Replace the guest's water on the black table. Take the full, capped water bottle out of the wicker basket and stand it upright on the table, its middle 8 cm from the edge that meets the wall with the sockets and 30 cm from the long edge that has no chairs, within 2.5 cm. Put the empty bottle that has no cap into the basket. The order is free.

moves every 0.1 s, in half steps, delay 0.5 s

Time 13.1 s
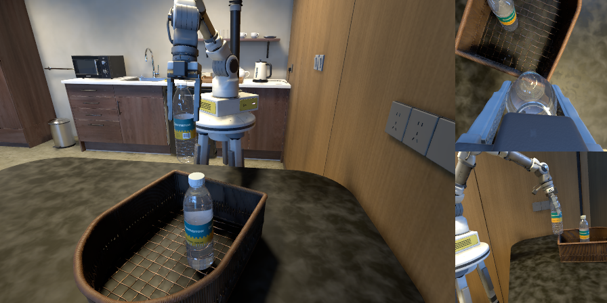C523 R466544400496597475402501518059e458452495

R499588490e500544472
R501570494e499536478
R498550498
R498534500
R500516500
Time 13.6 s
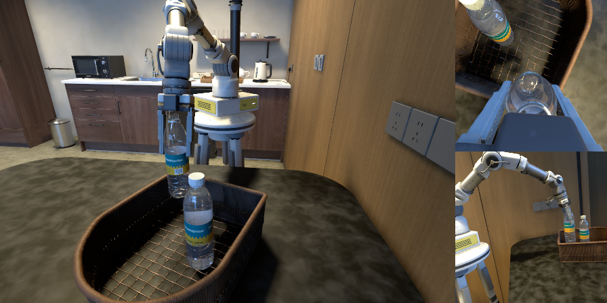C523 R463567388496597475402500518059e457470481

hold
hold
hold
R500514500
R500526500
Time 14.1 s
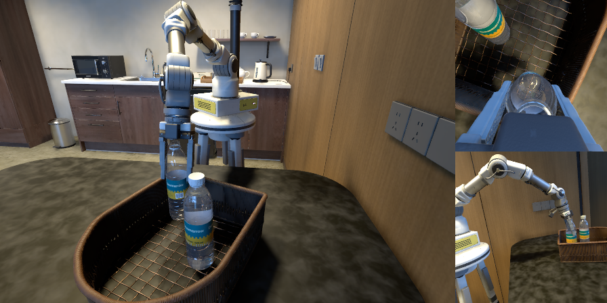C523 R463579387495597475402500518059e457476478

R500530500
R500522500
R500512500
hold
hold
R500502500500500500521
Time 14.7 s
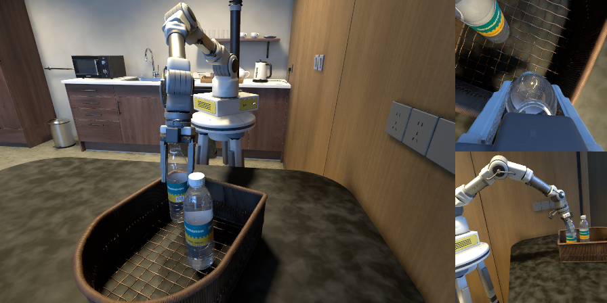C523 R463582387496597475402500518059e457478477

hold
hold
hold
hold
hold
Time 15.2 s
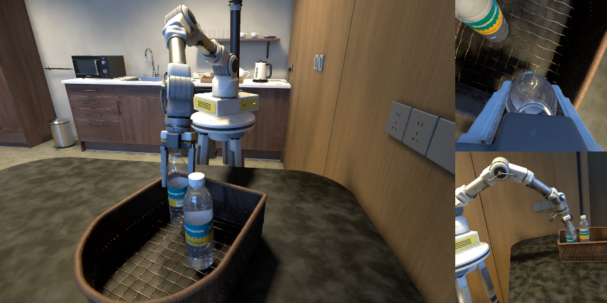C523 R463584387495597474402500518060e457479476

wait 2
R501482504
R503460510
R504432519
R503416523e497442538
R505404521494500501500e500432546
